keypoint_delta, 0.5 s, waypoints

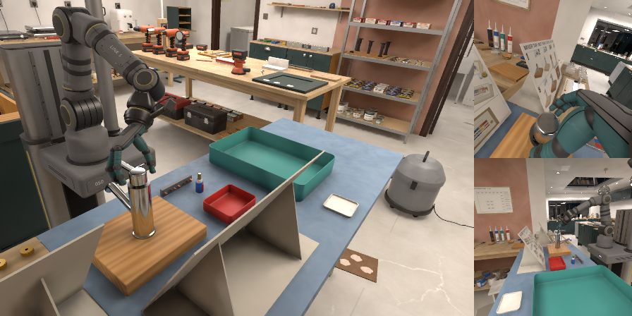R -199 356 561, 34 88 -33, -69 0 -72, 61, tips 12 2 105, 20 76 106, 5 75 105. Base. Camera 560, 3 47 88, 100 -6 0

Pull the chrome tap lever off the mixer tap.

R500500500476500475524500525t501518500i500480500m500479500 B500500500
